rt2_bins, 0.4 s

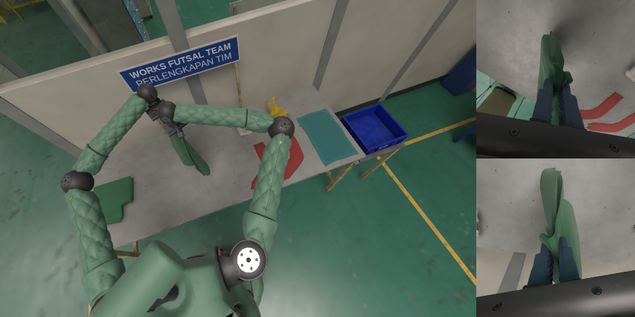R 752 -115 1288, 13 5 -99, -40 92 0, 9. L 866 -58 1287, -4 -1 -100, 40 -92 0, 9. Base. Camera 45 -273 2160, 46 -8 -88, -33 -94 -9

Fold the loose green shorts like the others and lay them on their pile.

0 130 140 131 128 125 86 243 137 118 131 127 128 86 239 128 128 128
